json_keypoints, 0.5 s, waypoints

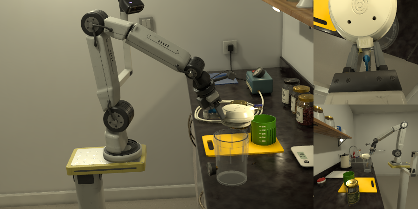R 443 -4 239, 39 19 -90, 42 -91 0, 30. Camera 302 -1453 771, -4 95 -32, 100 2 -7
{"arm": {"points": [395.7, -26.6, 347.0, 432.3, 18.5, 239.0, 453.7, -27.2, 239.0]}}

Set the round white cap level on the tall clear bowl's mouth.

{"arm": {"points": [377.8, -65.7, 336.5, 417.2, -36.5, 226.5, 425.7, -54.7, 226.6]}}
